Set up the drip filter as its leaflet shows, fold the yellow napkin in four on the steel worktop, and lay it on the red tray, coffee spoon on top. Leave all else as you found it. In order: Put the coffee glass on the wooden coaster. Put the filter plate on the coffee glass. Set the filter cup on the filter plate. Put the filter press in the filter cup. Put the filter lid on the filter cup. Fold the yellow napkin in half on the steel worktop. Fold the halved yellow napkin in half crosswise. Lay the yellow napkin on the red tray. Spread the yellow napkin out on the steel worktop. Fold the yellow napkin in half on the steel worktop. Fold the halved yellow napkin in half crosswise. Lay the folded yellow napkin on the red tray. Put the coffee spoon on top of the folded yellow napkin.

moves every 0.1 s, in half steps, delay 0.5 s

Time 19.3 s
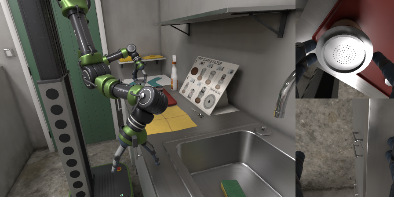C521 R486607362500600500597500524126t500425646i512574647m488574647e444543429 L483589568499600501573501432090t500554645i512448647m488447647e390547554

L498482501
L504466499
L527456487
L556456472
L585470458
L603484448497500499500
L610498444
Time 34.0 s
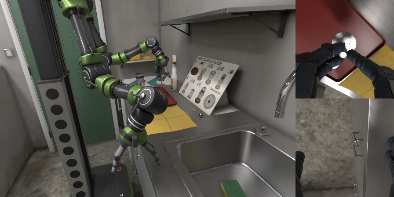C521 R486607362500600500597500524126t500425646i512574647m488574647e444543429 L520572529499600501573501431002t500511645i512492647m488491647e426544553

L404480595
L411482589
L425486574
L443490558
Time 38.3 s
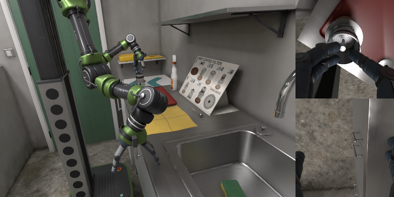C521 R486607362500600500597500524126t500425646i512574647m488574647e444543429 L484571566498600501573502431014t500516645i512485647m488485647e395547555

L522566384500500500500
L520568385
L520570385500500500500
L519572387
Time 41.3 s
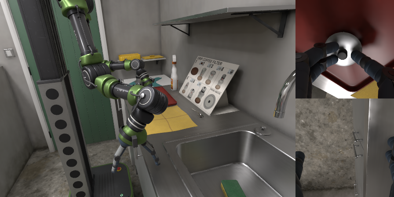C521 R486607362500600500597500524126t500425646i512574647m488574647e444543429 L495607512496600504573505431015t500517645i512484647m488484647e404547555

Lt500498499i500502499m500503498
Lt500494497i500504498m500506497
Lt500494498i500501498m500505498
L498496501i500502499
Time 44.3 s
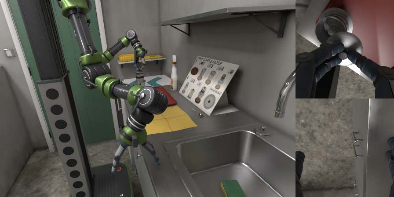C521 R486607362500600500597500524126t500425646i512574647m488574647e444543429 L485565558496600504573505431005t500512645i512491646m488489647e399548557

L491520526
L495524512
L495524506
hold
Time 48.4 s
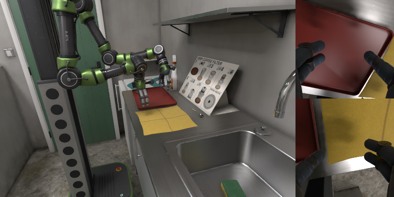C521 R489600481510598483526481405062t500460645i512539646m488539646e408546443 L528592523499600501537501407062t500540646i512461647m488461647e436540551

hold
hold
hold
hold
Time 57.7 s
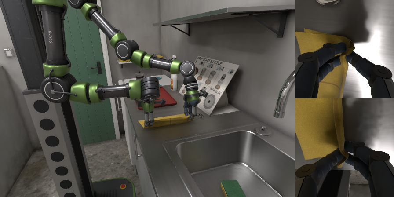C521 R497607427498599512520512403000t500493646i512504647m488504647e416546403 L551607438497599511520512403000t500506646i512494647m488493647e475521484

hold
hold
hold
R497498503
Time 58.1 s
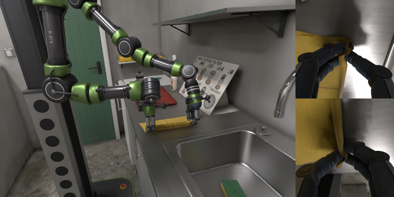C521 R498609421499600506520506402000t500493646i512504647m488504647e416546404 L552609433499600505520505402000t500506646i512494647m488493647e477519483

hold
hold
R496500502
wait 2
Rt500506497i500495497m500497498 Lt500493496i500505497m500506497
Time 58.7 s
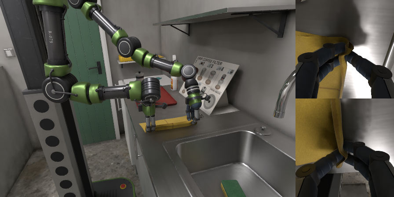C521 R498609422499600506520506402000t500493646i512504647m488504647e416546404 L552609433499600505520505402000t500506646i512494647m488493647e477519483

R496498502t500488501i500514501m500516501 Lt500505499i500494499m500495499
Rt500470501i500535501m500535501 L498498501t500519500i500482500m500483500
Rt500465501i500540500m500540500 Lt500523500i500478500m500479500
Rt500469499i500532498m500530499
Rm500517498
Rm500507499
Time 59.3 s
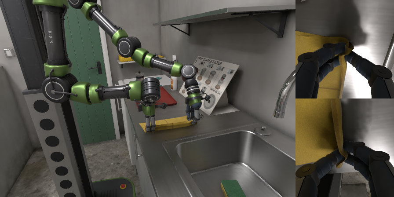C521 R498609422499600506520506402000t500492646i512505647m488504647e416546404 L552609433499600505520505402000t500506645i512494647m488493647e477519483

Lm500499500
R498492501i500501500 L496488502
R498482501 L496470502
R498466501500506500500 L489448511
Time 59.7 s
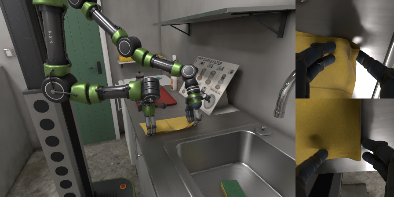C521 R498609422499600506520506402068t500457646i512543647m488542647e416546404 L552609433499600505520505402036t500527645i512474646m488474647e477519483

R500450500500520500500 L477428527500498500500
R505444496498534501500 L454430552498496501500
R514448488498546501500 L433450578
R524460475498550501500 L416472596498496501500
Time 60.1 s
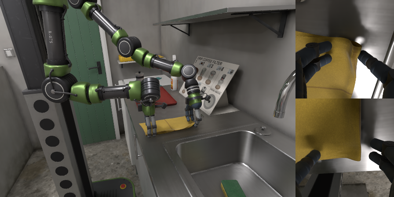C521 R498609422499600506520506402078t500452646i512547646m488547647e416546404 L552609433499600505520505402040t500529645i512472646m488472647e477519483

R537476463498552501500 L408486606500496500500
R547490452498554501500 L403492605500494500500
R554498447497554499500 L400494602
R557502444497554499500 L397496597500496500500
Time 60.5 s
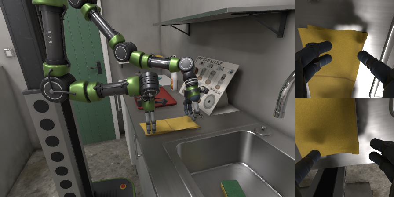C521 R498602421499600505512506401078t500452646i512547646m488547647e414546404 L550599436499600504521504402040t500529645i512472646m488472647e469528488

R556504442497554499500 L391496591498496501500
R555504440498556501500 L385498583498496501500
R556504442496556502500 L379498574498496501500
R556506442496554502500 L375498565500496500500
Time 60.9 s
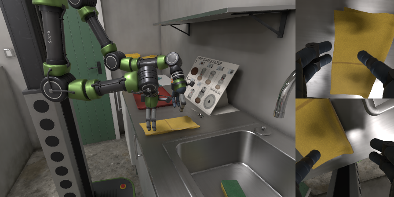C521 R505597415500600505479505402078t500452646i512547646m488547647e416546405 L534595454500600503524503403040t500529645i512472646m488472647e447542501

R556506442497554499500 L372498556500496500500
R556506442497554499500 L369498550500496500500
R556504442497556499500 L366498543498496501500
R558504441498556501500 L365498539
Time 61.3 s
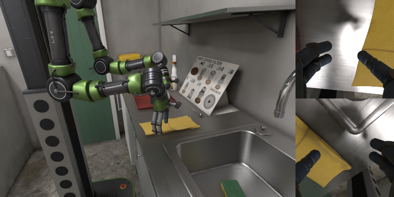C521 R515598405501600504449504414078t500452646i512547646m488547647e422547406 L516595469500600502526502404040t500529645i512472646m488472647e426547510

R558504441498554501500 L365500539498496501500
R556504442496552500500 L366500538
R553504445496550500500 L370500537500496500500
R545502453497544499500 L385498531500496500500
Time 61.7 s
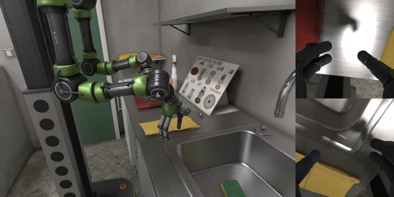C521 R524599395501600503425502433078t500452646i512547646m488547647e428547405 L495595478500600501529501404040t500529645i512472646m488472647e404547515

R537500463497536499500 L408498523
R524502475497524499500 L440498516
L467500509
R504500494500506500500
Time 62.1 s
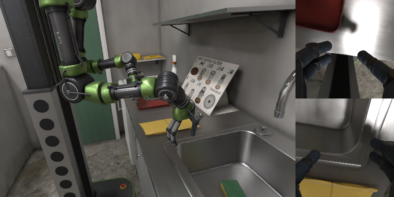C521 R533600387500600502410501456078t500452646i512547646m488547647e434548403 L476595483500600500530500405040t500529645i512472646m488472647e387543519

hold
hold
hold
hold
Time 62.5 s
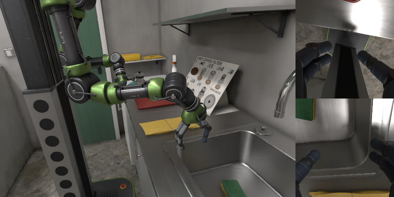C521 R539601380501600500403501477078t500452646i512547646m488547647e440547401 L460595488500600500532500405040t500529645i512472646m488472647e370535522

hold
L497500499
L499500498
hold
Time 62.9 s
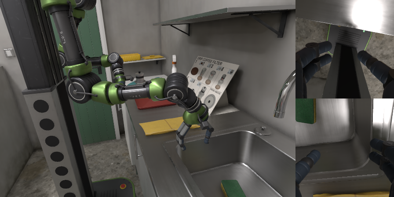C521 R540601379500600500402500479078t500452646i512547646m488547647e440547401 L459595488500600500532500405040t500529645i512472646m488472647e369534522

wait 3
B499506500
B497518500
B496531500
B494542500
B493552500
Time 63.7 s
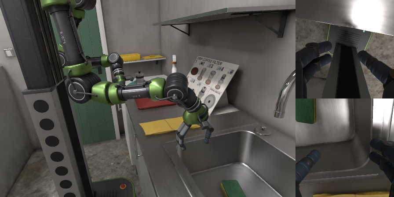C521 R540601379500600500402500479078t500452646i512547646m488547647e440547401 L459595488500600500532500405040t500529645i512472646m488472647e369534523

B492558500
B491560500
B491560500
B492557500
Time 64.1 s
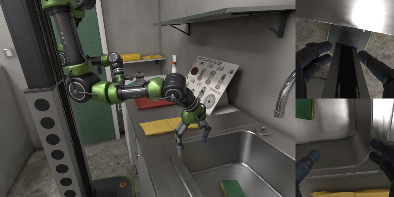C521 R538601387500600501402500479078t500452646i512547646m488547647e436547413 L456595495500600501532501405040t500529645i512472646m488472647e365534534

B493551500
B494542500
B495532500
B497521500
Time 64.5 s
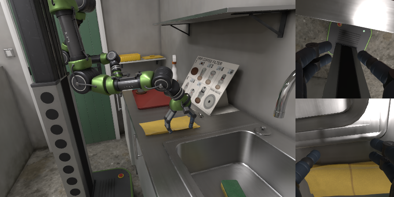C521 R530601414500600500402500479078t500452646i512547646m488547647e429547438 L448595522500600500532500405040t500529645i512472646m488472647e358534559

hold
hold
hold
hold
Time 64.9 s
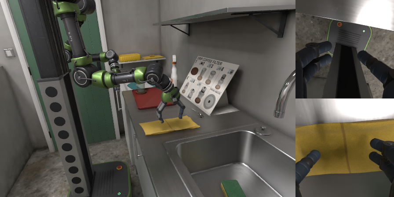C521 R524600432501600500402500479078t500452646i512547646m488547647e424547453 L443595541500600500532500405040t500529645i512472646m488472647e353534575

hold
hold
hold
R499498503
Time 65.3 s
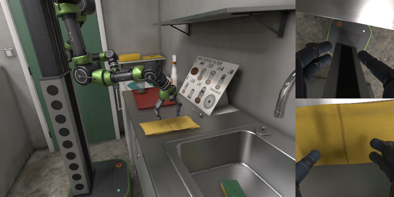C521 R523601437501600500402500479078t500452646i512547646m488547647e423547458 L442595545500600500532500405040t500529645i512472646m488472647e352534580

hold
hold
R499500498
hold
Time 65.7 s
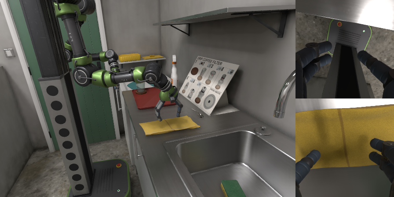C521 R523601437500600500402500479078t500452646i512547646m488547647e423547458 L442595545500600500532500405040t500529645i512472646m488472647e352534580

hold
R509530505500502500500t500504500i500496500m500496500
R516558506t500505500i500495500m500495500
R516566506500502500500i500495500m500495500
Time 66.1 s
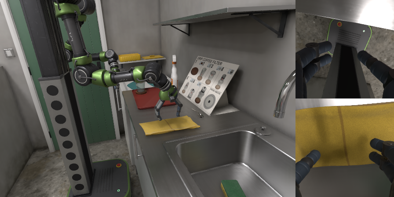C521 R523601437500600500402500479078t500452646i512547646m488547647e423547458 L442595545500600500532500405040t500529645i512472646m488472647e352534580

R508552503t500505500i500495500m500495500
R503530501t500505500i500495500m500495500
Rt500505500i500495500m500495500
Rt500505500i500495500m500495500
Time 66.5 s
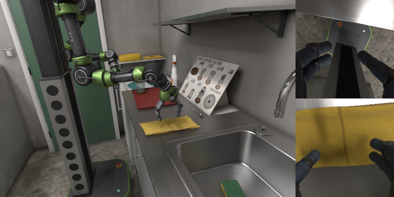C521 R524603437500600500402500480075t500453646i512546646m488545647e424547458 L441595545500600500532500405040t500529645i512472646m488472647e352534580

Rt500505500i500495500m500495500
Rt500505500i500495500m500495500
Rt500505500i500495500m500495500
Rt500505500i500495500m500495500
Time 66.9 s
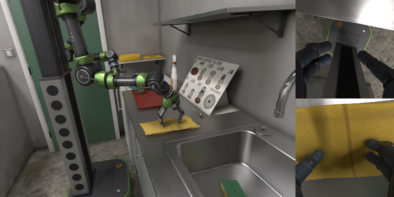C521 R526611437500600500402500480064t500459646i512540646m488540647e426547458 L442595545500600500532500405040t500529645i512472646m488472647e352534580

Rt500505500i500495500m500495500
Rt500505499i500495500m500495500
Rt500505499i500495500m500495500
Rt500505500m500496500
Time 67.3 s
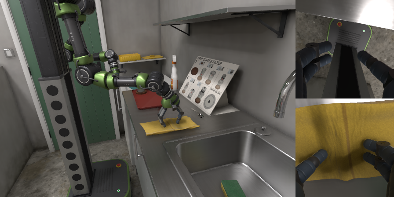C521 R525611438500600500402500480054t500465646i512536646m488536646e426547458 L441595545500600500532500405040t500529645i512472646m488472647e352534580

Rt500504500i500496500m500496500
Rt500504500i500496500m500496500
Rt500504500i500496500m500496500
Rt500504500i500496500m500496500
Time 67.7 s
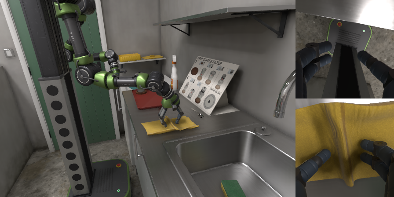C521 R526611438500600500402500480045t500469646i512532646m488531646e426547458 L441595545500600500532500405040t500529645i512472646m488472647e352534580

Rt500504500i500496500m500496500
Rt500504500i500496500m500496500
Rt500504500i500496500m500496500
Rt500504501i500496501m500496501
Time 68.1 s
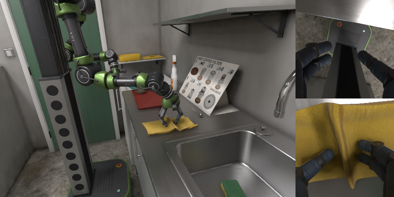C521 R526611438500600500402500480035t500475645i512527646m488527646e426547458 L441595545500600500532500405040t500529645i512472646m488472647e352534580

Rt500504501
Rt500505500i500496500m500496500
Rt500506500i500495500m500495500
Rt500506500i500495500m500495500
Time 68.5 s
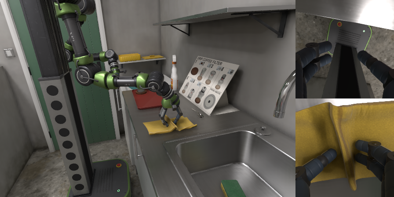C521 R526611438500600500402500480027t500479645i512524646m488523646e426547458 L441595545500600500532500405040t500529645i512472646m488472647e352534580

Rt500505500i500496500m500496500
Rt500506500i500495500m500495500
Rt500506500i500495500m500495500
Rt500506500i500495500m500495500
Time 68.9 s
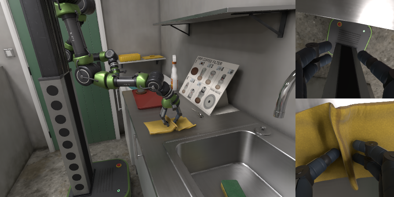C521 R526611438501600500402501480017t500485646i512519646m488518646e426547458 L441595545500600500532500405040t500529645i512472646m488472647e352534580

Rt500506500i500495500m500495500
Rt500506500i500495500m500495500
Rt500501500i500494500m500494500
Rt500501499i500493499m500493499
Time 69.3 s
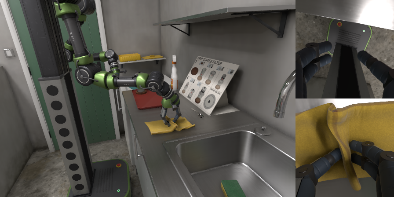C521 R526611438501600500402501480008t500490646i512515646m488514646e426547458 L442595545500600500532500405040t500529645i512472646m488472647e352534580

Ri500492499m500497499
Ri500492499
Rt500506497i500496498m500496498
Rt500511495i500493496m500492497
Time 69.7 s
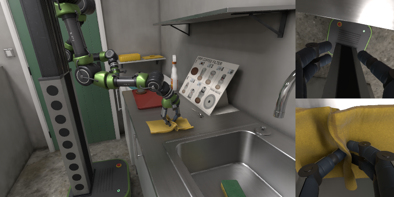C521 R526611438501600500402501480000t500495647i512511647m488511648e426547458 L441595545500600500532500405040t500529645i512472646m488472647e352534580

Rt500515493i500490495m500488496
Rt500516492i500488495m500487495
Rt500516492
hold
R496496500t500515493i500489495m500489495
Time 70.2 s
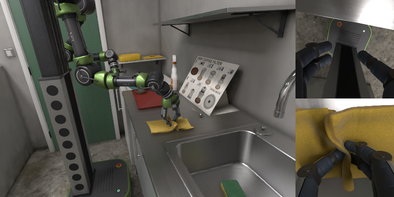C521 R526611438501600500402501480000t500492647i512507648m488509647e426547458 L441595545500600500532500405040t500529645i512472646m488472647e352534580

R494480500t500514494m500490496
R488458498499500503500i500490496m500491496
R474438496498500510500t500512494
R456422492497500519500
R436408488496500528500i500491496
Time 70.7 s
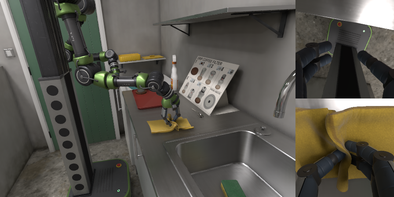C521 R526611438501600500402501480000t500494646i512508647m488507647e426547458 L441595545500600500532500405040t500529645i512472646m488472647e352534580

R422398485494500533500
R412394482491500536500t500511495m500492497
R413396484491500536500
R420406486493502535500
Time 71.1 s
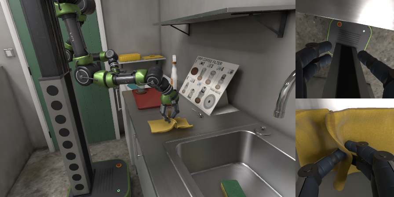C521 R523604437498600499402498480000t500494646i512508647m488507647e424547458 L442595545500600500532500405040t500529645i512472646m488472647e352534580

R442432490495502530500
R474480494497500523500
R507524501
R536554509
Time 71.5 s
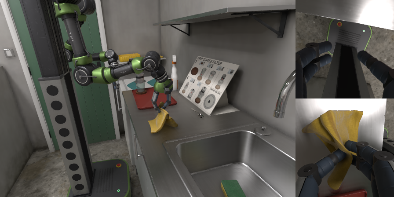C521 R511588435481598496404480480000t500494646i512508647m488507647e424547458 L442595545500600500532500405040t500529645i512472646m488472647e352534580

R557566513500500504500
R569568515
R578564515501500497500
R581558518501500491500
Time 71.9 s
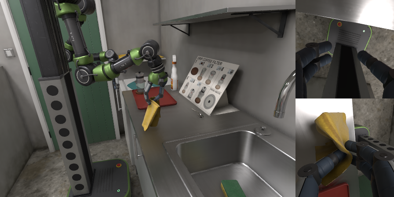C521 R502580433465593493408465482000t500494646i512508647m488507647e427547457 L441595545500600500532500405040t500529645i512472646m488472647e352534580

R584550519502500484500
R586546518503500481500
R588542518504500479500
R588542518505500476500
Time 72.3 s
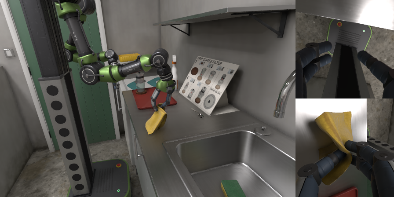C521 R513591435463593493409462482000t500494646i512508647m488507647e435546456 L442595545500600500532500405040t500529645i512472646m488472647e352534580

R588540519506500472500
R588538519506500467500
R583534517506500467500
R571526514504500472500
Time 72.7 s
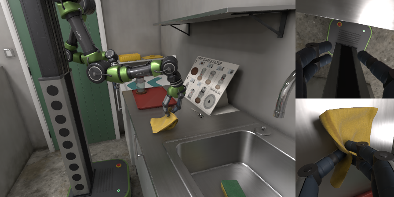C521 R526599438470595494407469481000t500494646i512508647m488507647e441544455 L442595545500600500532500405040t500529645i512472646m488472647e352534580

R552516511502500480500
R531508507
hold
R503500501501500497500
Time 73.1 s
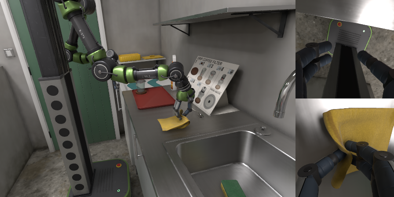C521 R543606441486599497403486481000t500494646i512508647m488507647e449541455 L442595545500600500532500405040t500529645i512472646m488472647e352534580

hold
hold
hold
Rt500502497i500499498m500500498
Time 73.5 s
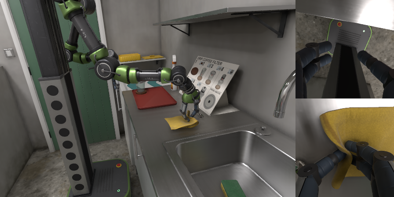C521 R550609442495600499402494480000t500494646i512508647m488507647e451540454 L442595545500600500532500405040t500529645i512472646m488472647e352534580

Rt500484500i500514500m500515500
Rt500472500i500526500m500526500
Rt500471500i500526500m500526500
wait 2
Rt500497500i500503500
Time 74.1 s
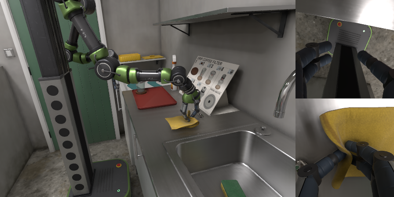C521 R550609442495600499402495480000t500494645i512509647m488508647e451540454 L442595545500600500532500405040t500529645i512472646m488472647e352534580

R498496501
R504484500
R510468502
R517456504
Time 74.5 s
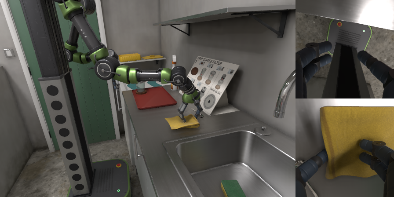C521 R550609442495600499402495480049t500466645i512533647m488532647e451540454 L442595545500600500532500405040t500529645i512472646m488472647e352534580

R518454506
R512464504
hold
hold
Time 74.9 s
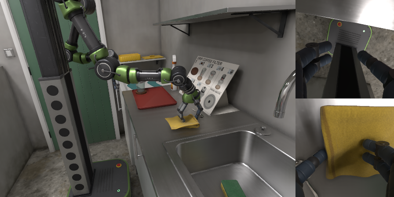C521 R550608442495600499402495480055t500463645i512536647m488535646e451540454 L442595545500600500532500405040t500529645i512472646m488472647e352534580

hold
R498498501
hold
R501512502501500497500t500505500i500495500m500495500
